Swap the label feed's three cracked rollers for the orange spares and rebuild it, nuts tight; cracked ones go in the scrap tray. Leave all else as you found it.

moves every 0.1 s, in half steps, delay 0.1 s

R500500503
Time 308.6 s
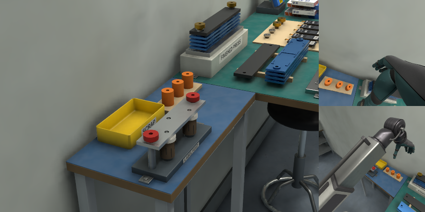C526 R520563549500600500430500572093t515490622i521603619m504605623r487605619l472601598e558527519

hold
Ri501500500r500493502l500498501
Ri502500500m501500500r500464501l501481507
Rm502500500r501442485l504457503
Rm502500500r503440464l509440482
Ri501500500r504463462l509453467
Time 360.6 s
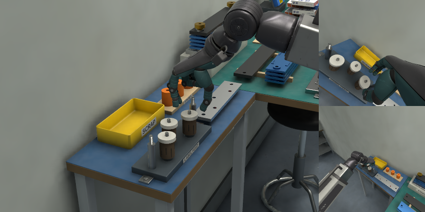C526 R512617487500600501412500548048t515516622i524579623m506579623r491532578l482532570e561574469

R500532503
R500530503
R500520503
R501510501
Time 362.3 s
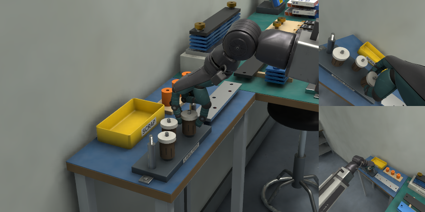C526 R512625487500600500412500548028t515526622i524569623m506568623r492532578l482532570e561580469

Rt501508497i499498499m500496498l502499496
R500496503t501509497i500497499m500496498r500499496
R500478503t501511496i500496499m500495498r500499496l502500496
R500456503t501512496r500499496l501499496
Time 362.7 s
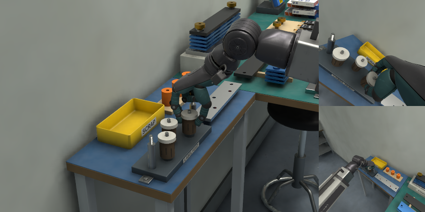C526 R512623487500600500412500548025t515527621i524568622m506567622r492530574l483531565e561578469

R500440503t501514496i499495499m499494498r500499496l501499496
R500436503t501516495i499494499m499492498r500499496l501499496
R498446504t501517494i499493499m500491497r500499496l501500497
R497462505i499492499r500499496l500500497
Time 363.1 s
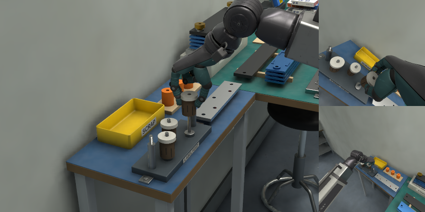C526 R512610488500600500412500548024t516529621i523568622m506566622r492529569l484530560e560568470

R488472513t501517494i499490498m500490496r500499496
R474476525500502500500r500500496l500501498
R456494544
R440514559
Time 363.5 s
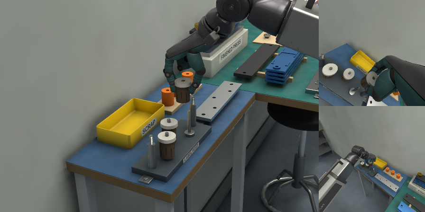C526 R506606493500600500413500549023t516529621i524568622m506566622r492529566l483531557e554564474

R431524567r500500497
R427528568
R430530565
R437530559
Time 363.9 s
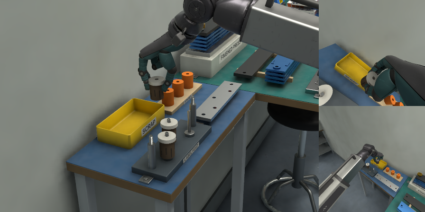C526 R490612507501600500413501549023t516529621i524568622m506566622r492528564l483531557e538568487

R458530543
R479532524
R491522511
R498512504
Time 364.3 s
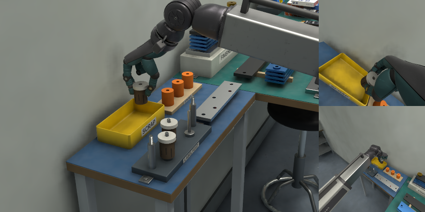C526 R483618513501600500413500549023t516529621i524568622m506566622r492528564l483531557e531573493

R501504501
R501502501
Rt500517494m500490497
hold
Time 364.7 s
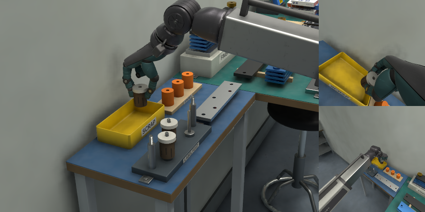C526 R483619513500600500413500549023t516529621i524568622m506566622r492528564l483531557e532574493

hold
hold
hold
R499512501
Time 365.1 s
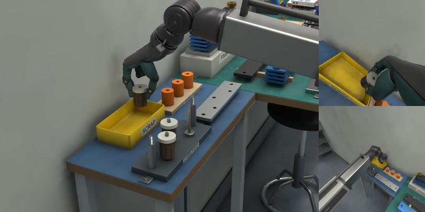C526 R483619513500600500413500549023t515529621i524568622m507566623r492528564l483531557e532574493

R496528501
R497540503
R500544503
R501534501
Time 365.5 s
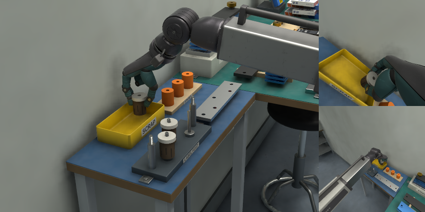C526 R482627513500600500413500549023t515529621i524568622m507566623r492528564l483531557e531581493

R501520501
R501510501
R501502501
hold
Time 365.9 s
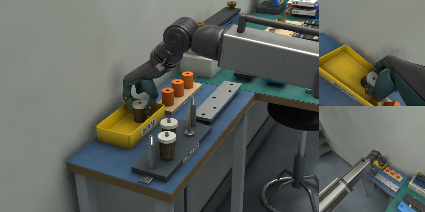C526 R483630513500600500413500549023t515529621i524567622m507566623r492528564l483531557e531583493

hold
Rt500509498i499495499m499495498r500500499
Rt500501500i500501500m500501500r500500499
Rt500499500r499500500
Ri500501500r499500500
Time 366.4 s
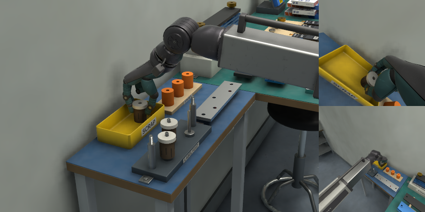C526 R483630513500600500413500549026t515527621i524569623m507568623r492528564l483531557e531583493

Ri500501500m500501500r500500499
R500498503t500499500i500501500r500500499
R501480501t500495500i500505500m500506500r500500501l500500501
R501462501t500491500i500509500m500510500r500501505l500500502
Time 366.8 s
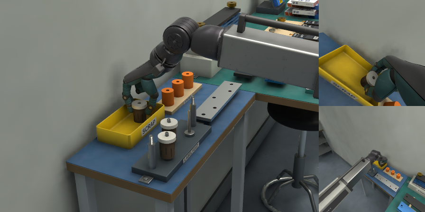C526 R483628513500600500413500549030t515525621i524571623m507570623r492528565l483531557e531582493

R500460503r500501506l500500505
R501466504i500504500l500500507
R509468510r499502508l499501507
R521474521r499502507l499501505
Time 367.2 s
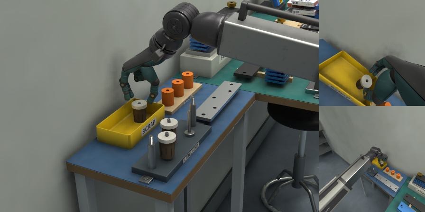C526 R483620514500600500413500549045t515518621i524578623m507578623r492530572l482531564e532575493

R540484542t500499501l500502504
R553494557r500501502l500501505
R560500562r500500501
R556506557
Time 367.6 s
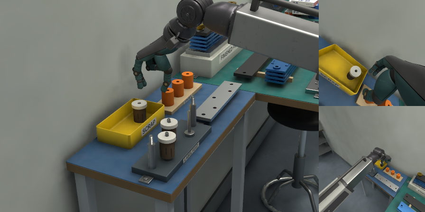C526 R494618524500600500413500549047t515517622i524578623m507578623r491531578l482533569e541573502

R540510542
R523512525
R511510512
R504506504
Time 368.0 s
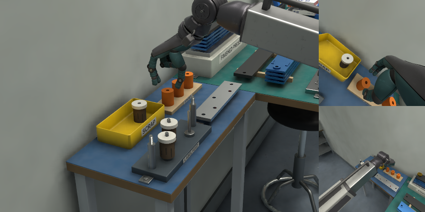C526 R500621530500600500413500549047t515517622i524578623m507578623r491531578l482533570e547576507

R503504503
hold
hold
hold
R500514500
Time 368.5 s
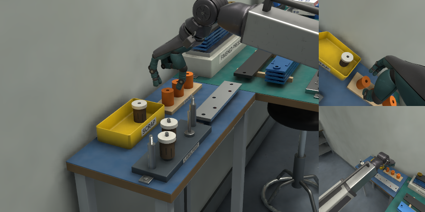C526 R500621531500600500413500549047t515517622i524578623m507578623r491531578l482533570e547576507

R500526497
R499526499
R500520500
R501512501
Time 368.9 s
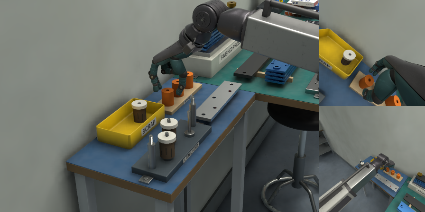C526 R500626530500600500413500549047t515517622i524578623m507578623r491531578l482533570e547580507

R501506501
R500504503
hold
hold
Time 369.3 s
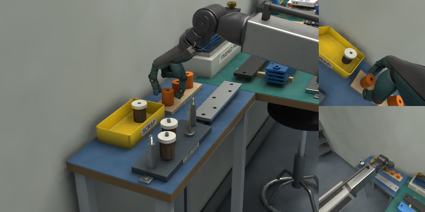C526 R500627530500600500413500549047t515517622i524578623m507578623r491531578l482533570e547581507

R501500501
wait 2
Rt500503500i500497500m500497500
Rt500507500i500493500m500493500
Rt500510500i500490500m500490500
Rt500510500i500490500m500490500
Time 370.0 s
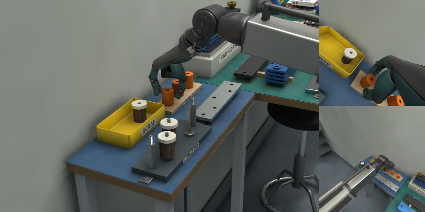C526 R500627530500600500413500549037t515521622i524574623m507573623r491531578l482533570e547581507

Rt501508498i500497500m500496499r500500499l501500500
Rt500499500i500501500m500499500r500500499l500500501
Rt501506498i499497499m500496499
Rt502520493i499489498m499488496r500499496l501499498
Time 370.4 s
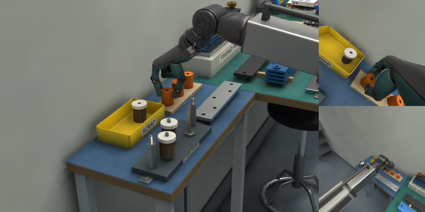C526 R500627530500600500413500549027t515526622i524569623m507568623r491531578l482532570e547581507

Rt504533486i498483496m499483493l502499496
Rt504534484i498481495m499482492r500499496
R501492501r500499496l502500496
R501476501r500499496l501499496
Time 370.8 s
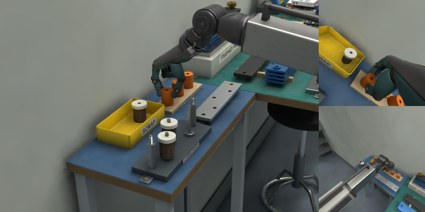C526 R500627530500600500413500549021t515530621i524567623m506565622r492530574l483531566e547581507

R501466501t503530486i497482495m499484493r500499496l501499496
R500466500t503527488i497484496m499486494r500499496l501499496
R502460493t502524490i497486496m499487495r500499496l501500497
R505444482t502521492i498488497m499489496r500499496l501500497
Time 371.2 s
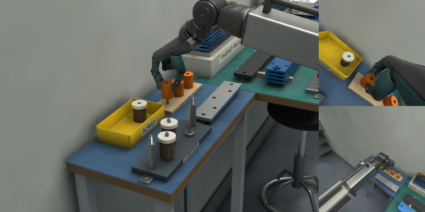C526 R500619529500600500413500549022t515530621i524567623m506565622r492529569l484530560e547574506

R512438462t502518494i499489498m500490497r500499496
R518444439t502517494m500491497r500500496l500501498
R521458422t501516495
R525474414t501515495i498491498m500492497r500500497
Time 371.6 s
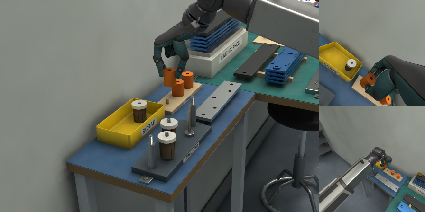C526 R503608519500600501413500549022t515529622i524567623m506565623r492528566l483531557e551564494

R525486411t501514495i498492498m500493497r500500497
R526494409t501513496
R525498414t501514495
R521504422t502520493i499489498m500491497
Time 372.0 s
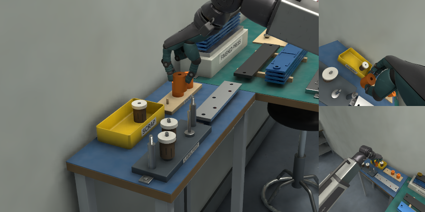C526 R509605498500600501413500549023t515528622i523567623m506565622r492528564l483531556e557563477

R516510440t503523491i499487497m500489496
R510514467t503525490m499488495
R504514486t503523491
R502510496497500500500t502522492m499489496
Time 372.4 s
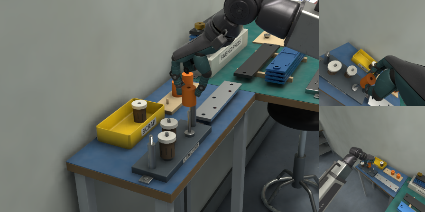C526 R512607487500600501413500549022t515529621i524567623m506565622r492528564l483531556e560566469

R501506501t502521492i498488497m500490496
Rt502520493i498489497
Rt502519494m500491497
R500500503t502518494i498490498m500492497
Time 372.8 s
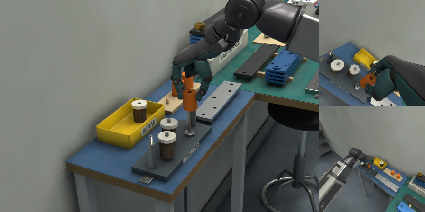C526 R512609486500600500413500549022t514529622i524567623m506565622r492528564l483531556e561567469

hold
Rt502519494
hold
Rt502517495
